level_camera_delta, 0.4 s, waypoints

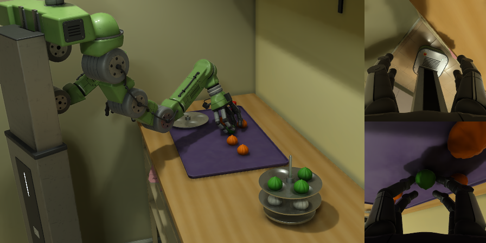R 157 781 1800, 40 87 -28, 58 0 81, 40, tips 19 -27 147, 18 29 147, -18 24 146, -18 -24 146. L -304 762 1958, 0 100 0, 83 0 -56, 126, tips 18 74 147, 18 -74 147, -18 -74 147, -18 74 147. Base. Camera 1663, -2 38 92, 100 6 0

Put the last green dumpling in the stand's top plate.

R501469493500500500483t500505499i500493498m500496499r500503499 L500500500 B500500500
